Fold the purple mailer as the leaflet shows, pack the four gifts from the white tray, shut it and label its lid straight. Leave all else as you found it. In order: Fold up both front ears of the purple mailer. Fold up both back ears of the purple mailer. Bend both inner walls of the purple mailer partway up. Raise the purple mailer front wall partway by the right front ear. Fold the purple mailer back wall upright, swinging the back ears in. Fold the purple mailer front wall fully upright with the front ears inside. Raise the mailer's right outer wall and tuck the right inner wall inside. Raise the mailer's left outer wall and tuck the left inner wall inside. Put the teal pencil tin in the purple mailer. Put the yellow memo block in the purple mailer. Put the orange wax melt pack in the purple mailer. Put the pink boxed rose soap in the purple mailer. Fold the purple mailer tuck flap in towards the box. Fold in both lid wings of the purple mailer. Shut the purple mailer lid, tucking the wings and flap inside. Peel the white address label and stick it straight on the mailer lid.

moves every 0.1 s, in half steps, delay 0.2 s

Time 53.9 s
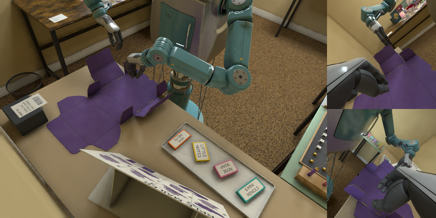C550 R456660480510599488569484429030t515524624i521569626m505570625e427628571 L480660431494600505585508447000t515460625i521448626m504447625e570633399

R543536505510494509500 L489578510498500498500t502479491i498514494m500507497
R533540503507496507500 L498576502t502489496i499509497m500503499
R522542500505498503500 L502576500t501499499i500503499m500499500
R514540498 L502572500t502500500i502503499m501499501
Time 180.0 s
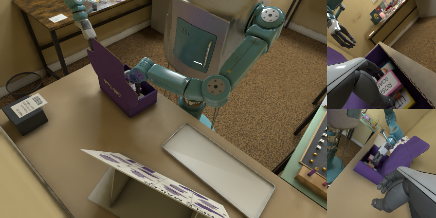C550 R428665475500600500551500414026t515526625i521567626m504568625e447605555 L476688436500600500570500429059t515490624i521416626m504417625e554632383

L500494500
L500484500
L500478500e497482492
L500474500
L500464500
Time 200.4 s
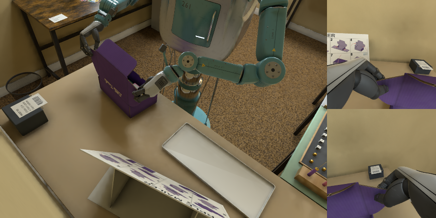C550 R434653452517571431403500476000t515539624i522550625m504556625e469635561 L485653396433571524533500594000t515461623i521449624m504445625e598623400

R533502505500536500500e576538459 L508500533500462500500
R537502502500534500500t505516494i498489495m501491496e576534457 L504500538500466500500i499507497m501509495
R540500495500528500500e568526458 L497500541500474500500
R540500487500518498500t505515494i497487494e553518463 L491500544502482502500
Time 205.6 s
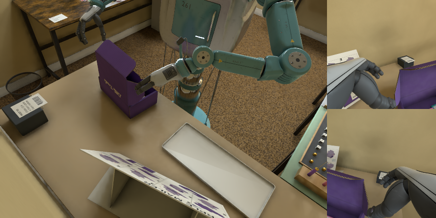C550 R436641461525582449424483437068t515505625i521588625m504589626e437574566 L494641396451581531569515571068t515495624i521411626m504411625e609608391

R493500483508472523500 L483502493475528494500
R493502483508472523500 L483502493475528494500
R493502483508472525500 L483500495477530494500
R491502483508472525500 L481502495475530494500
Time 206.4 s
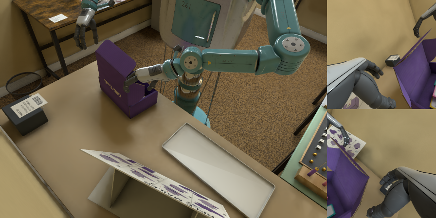C550 R432642454512594467464473411068t515505625i521588625m504589626e434579561 L488643393468593516592527528068t515495624i521411626m504411625e598593386

R501510482510472523500 L482508503477530494500e462466500
R509514480508472523500 L481516507477528494500
R521524482505482515500 L483524521483518497500
R528530487501492508500 L489530532
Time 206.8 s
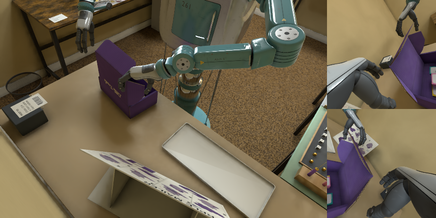C550 R432644450501597475491475404068t515505625i521588625m504589626e432585555 L484644393475597504597525499068t515495624i521411626m504411625e588585385

R521520492500498502500 L496522525498502500500
R510508498
hold
hold
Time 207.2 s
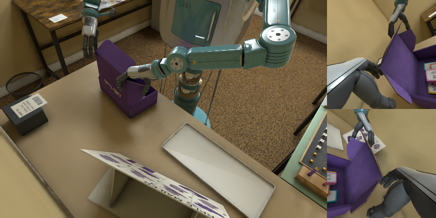C550 R435649448499597476495476403068t515505625i521588625m504589626e432588553 L482649397476597501597524495068t515495624i521411626m504411625e586588386

hold
R517500495 L495500517
R535500490 L492500536
R544500485 L489500546
R544500483 L487500545500502500500
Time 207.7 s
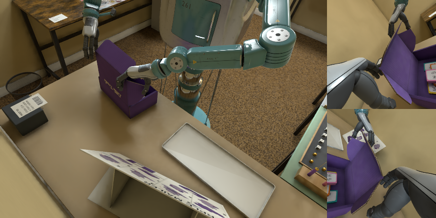C550 R437649448499597476495476403068t515505625i521588625m504589626e432589553 L482649398476597501597524495068t515495624i521411626m504411625e586588386

R539500477498500500500 L481500542500502502500
R534502474492498499500 L478502538501502508500
R536508488482494501500t501500500 L492508540503506518500
R538514508474490500500t501505500i500496500m500498499 L512514538502512526500t501498500
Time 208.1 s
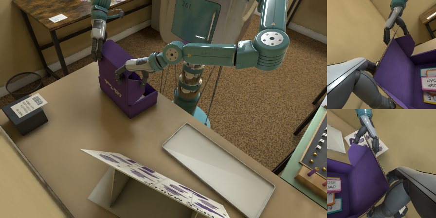C550 R446649445498597475495475403069t515504625i521588625m504589626e431594549 L479649407475597501597525494069t514496624i521411626m504411625e583592388

R536518522469486499500t501509500i500494500m500497499 L528518534503514530500t501493500i500502500m500502500
R533522529469484499500i500494500 L533522529505516532500t501491500i500504500m500503500
R531526529471480499500t501501500i500503500m500501500 L533526525505520530500t502493500
R529530528473476496500i500504500 L532530523505524528500t501495500m500502500
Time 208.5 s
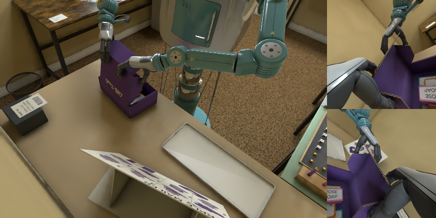C550 R453651444500591459501459409066t514505624i521585625m504587625e434597553 L480651415461592505591540489069t514496624i521411626m504412625e589602390

R525534528475474496500t501498500i501505500 L530532521506526525500t500497500m500502500
R521536527477474496500 L528534520508526523500t500499500i501502500m500501500
R516536524481472497500i501500500e541554515 L523534516507528519500
R515536518483470497500i500499500e526544498 L518536513507532515500i501501500
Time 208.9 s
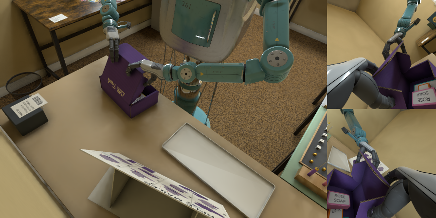C550 R459656450511582443514442420068t514505624i521589625m504588625e442605562 L486656420445582517578558477063t515492624i520413626m504415625e596607391

R513538516487468494500e513538484 L516536512506534513500t500500501m500499500
R510532512487468494500 L514532510506532511500
R507520507493480495500t502502500 L509520507505520507500
R504506501498492498500 Lt500499500i500501500
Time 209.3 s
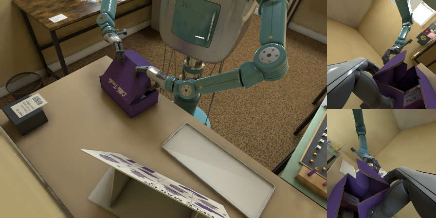C550 R463663454526573437528432432069t515504624i521589625m504588625e448615563 L490663424440573533564568464064t515493624i521412625m504415625e590604390

hold
R502500500t502502500 L500500502
Rt501503500 Lt501499500
R498500498 L503490495500496498500t502492500i500505500m500502500
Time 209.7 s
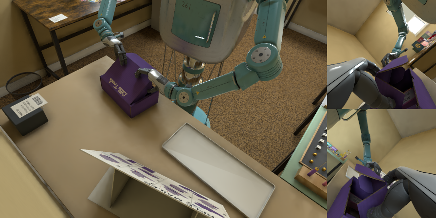C550 R464666455533571437533429437069t515504624i521589625m504588625e448617561 L491666425441571540559571461065t514494625i521412625m504414625e587605391

R489500494 L512474488498490498500
R482500491498502498500 L517460481495486495500
R480502489498504498500t500502501 L517454479494484491500t501493500i500504500m500503500
R478502489i500497501 L510452486493484483500t501494500i500503500m500503500
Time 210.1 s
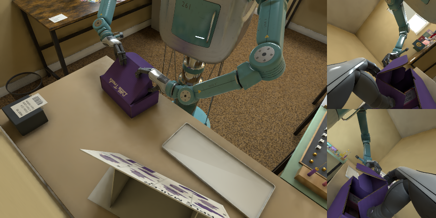C550 R463665454533571437533429437068t516505624i521590625m504588625e448617560 L492663424441571537561570462060t515491625i521415625m504416625e590604390

R478502489500502500500 L505458493490484475500t500494500i500504500m500504500
R483502493 L500468498490488477500t500501500i500501500m499500500
Rt499501500i500497500 L500484500496494487500t500499500i500502500m500501500
Lt500502500m500502500
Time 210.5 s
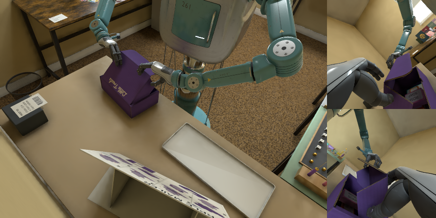C550 R459666452532570436531429437068t516506625i521589626m504588625e448619558 L495654420446580526573560466049t516484625i521420625m504419625e598595386

hold
L500500500500500500500
R493500497 L498490500496496490500
R487502494498502500500t499501500 L498478502490492479500
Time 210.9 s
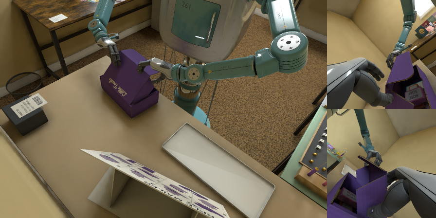C550 R458666452532570436531429437067t516506625i521588626m504588625e448619558 L495652420450584523577555467048t515484625i521421625m504421625e598591385

R485506492t499501499 L497470507487488472500
R491510493 L495470509489486469500
R495514497500502500500t500499500 L492474513491482471500
R498514498i500500499 L487478520491478473500
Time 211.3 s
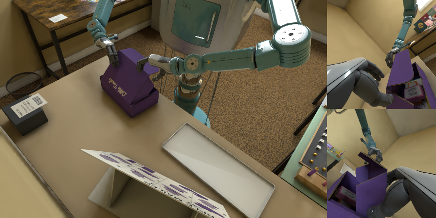C550 R456666451531570435531428438066t515506625i521587626m504588625e448620557 L495649420460590516585543469048t515485625i521421625m504421625e595584384

R500516500 L483486531492472477500
R502518500 L476496540495468483500
Rt500496500 L473504547498466488500
R502514498t500494500 L472506549499464492500
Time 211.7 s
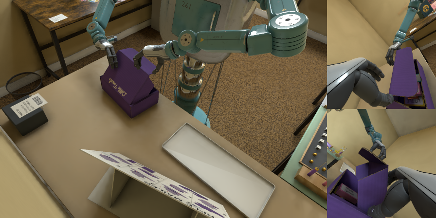C550 R455668451531569435530428437065t515508625i521589625m504588625e448621556 L493644424477597505595523481048t515485625i521421625m504421625e587578385

Rt499492500i501496501 L469508548499464492500
Rt499490499 L469510548501464492500e423528535
Rt499489499i501495501 L474522539501470492500
Rt499488499 L477536522499480492500
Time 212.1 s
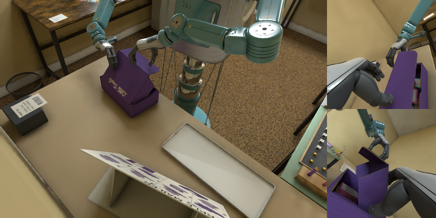C550 R455669451531570435530428437063t516511625i521590624m504588625e448621555 L488646435484599500599516506048t515485625i521421625m504421625e575587389

Rt498487500i500495501 L488532510499490494500
Rt498486500 L494516503500496498500
Rt498485499
Rt498484499 Lt500499500
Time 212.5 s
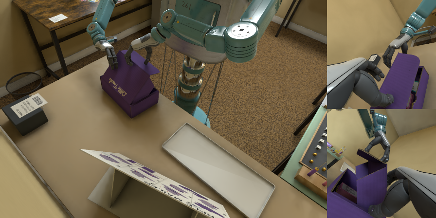C550 R455669450531570435530428437062t516511624i522588625m504588625e448622555 L484651440490599497597510522049t515485625i521421625m504421625e564592396

Rt499483498
Rt499483499
Rt499482498i500499500
Rt498481498 L497502496
Ri500500499
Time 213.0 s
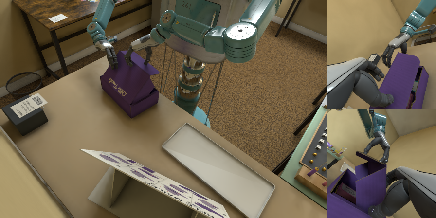C550 R455668450531570435530428437063t515509625i521586626m504588625e448621555 L484652441490599497597510522049t515485625i521421625m504421625e564593396

Rt498480497
Rt499481497i500501499
Ri500502500
Rt499483497 Lt499498499
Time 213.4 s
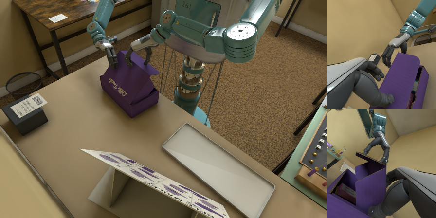C550 R455668450531570435530428437064t515508624i521586625m504588625e448621555 L484652440490599497597511522049t516485625i521421625m504421625e564593396

L498504498500500502500
Rt500484497 L500512498498500511500
Rt500485497 L502520498495500519500
Rt500486497 L502520500494502527500
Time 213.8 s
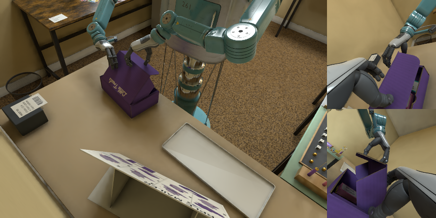C550 R455669450531570435530428437065t515508623i521588625m504588625e448621555 L484652440488599497597512522049t515485624i521421625m504421625e564593396

Rt500485498 L504518499493506534500
Rt500484498 L504516499494508536500
Rt500484499 L504518499494508536500t500499501e547550502
Rt501486499 L504520499494510536500e550550506
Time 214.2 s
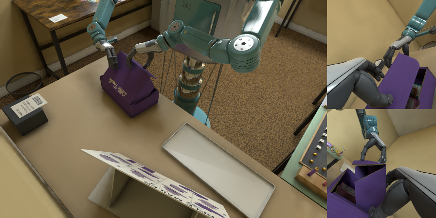C550 R455669450531570435530428437065t515508621i521588625m504588625e448622555 L484655440468595494593532519048t515485624i521421625m504421625e570601395

Rt501484499 L506522501496514535500e556554509
Rt501486498 L506526499496516535500t500498500e559554513
Rt501485498 L506526499498516535500e560554516
Rt501486498 L508528501497520533500e559554523
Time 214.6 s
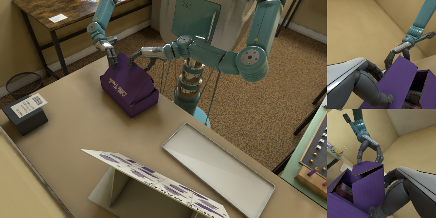C550 R455669450531569435530428437066t515507622i521588625m504588625e448622555 L484658440446584494583555510048t515485625i521421625m504421625e581612396

Rt501484499 L509532503499522531500i501501500e555550525
Rt501486499 L511534502500520522500
Rt501484499 L511534504501516516500t499499500
Rt501486499 L509532507i500502500
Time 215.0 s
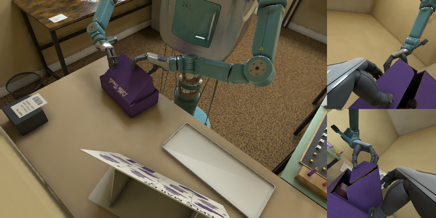C550 R455669450531570435530428437066t515507621i521588625m504588625e448622555 L486663441428569502569572499048t516484624i521420626m504421625e592622400

Rt501484499 L507526507499504504500i500503500
Rt501486498 L503516504t498500500
Rt501485498 L500506502
Rt501486498 Li500504499
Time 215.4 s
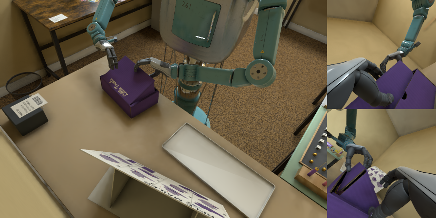C550 R455669450531569435530428437066t515507622i521588625m504588625e448622555 L488668442424565506565576495049t516484625i521420626m504421625e597627403

R501512504t500484499
Rt500487500i500498500m500499500 Lt497499499i500504499
Rt500500502i500492500m500493500 L500506502501496492500t497499500i500504500
Rt500507502i500487500m500488500 L503514508499492480500
Rt500506502i500487500m500488500 L506512509497492472500t497499500
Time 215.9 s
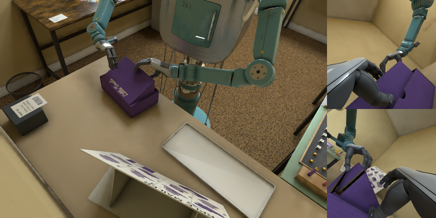C550 R455669450531569435530428437066t515507622i521588625m504588625e448622555 L488668443424565506565576495049t516485624i521421625m504421625e597627404

Rt500493501i500488500m500489500 L505508505498496466500i500504500
R500492500t500496501i500499500m500499500 L503508506498500464500t499500500
R497474505t500502501i499500500 L503510506498502466500t501500500
R491460518t500504500i500501500 L505514505498500466500
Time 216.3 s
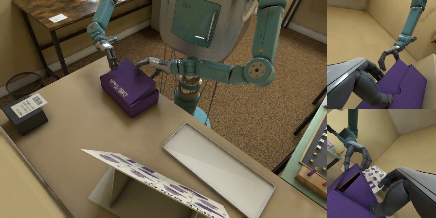C550 R455670451531570435530429437044t515515624i521573625m504574625e449622555 L489670444437578502578563498048t513484624i521422625m504421625e593624401

R487450533t500510499i500495499m500497499 L507522505499500468500t502500500e446452483
R478450538500506500500t500501500i501500500m500500501 L505526505500500474500
R467454534500514498500t500505500i500496500m500496500 L503526504501500482500
R457470511498522498500m500496501 L502524502500500490500
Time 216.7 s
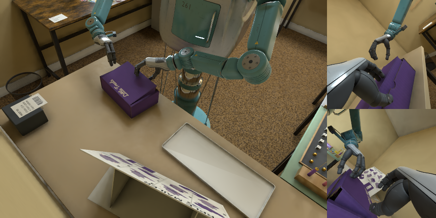C550 R453662454531570435530428437042t515517624i521572625m504575625e446615560 L491674445457590501590543497047t514484624i521422625m504421625e583614396

R450492480498530500500t500505500i500496500m500495500 L502520500i500502500
R461504472498526500500t500504500m500495500 L500514500500500498500i500501500
Rt500504500 Lm500502500
Rt500504500 Li500499500
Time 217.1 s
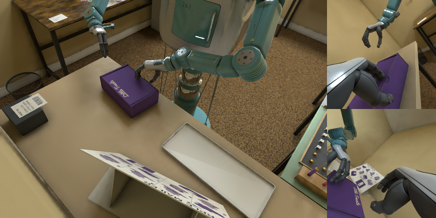C550 R444656457521569431520428434033t515521624i521568625m504571625e447611565 L492679445465594501594535497047t515484624i521424625m504420625e579613397

Rt500510498i499493499m500497499
Rt499500500i500501500m500499500 Li500498500m500502501
Rt500502500i500499500m500499500 L500506500
Rt500497501i500503501m500501501 Li500498500e518524509
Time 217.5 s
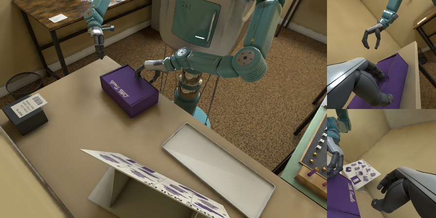C550 R442656455517569430516428433025t515527624i521566625m504567625e448612565 L491679445465594501594535497047t515484624i521424625m504421625e579613397

Le536544518
Rm500501500 Le542552523
Le539552528
Lm500502500e537550530
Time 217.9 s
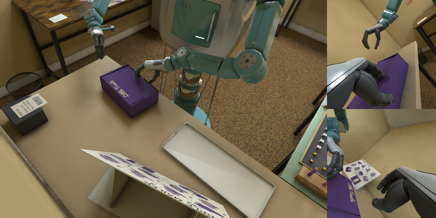C550 R442656455517569430516427433025t515527624i521567625m504567626e448612565 L491679445465594501594535497048t515484624i521422625m504421625e583617399

Le531542529
hold
hold
hold
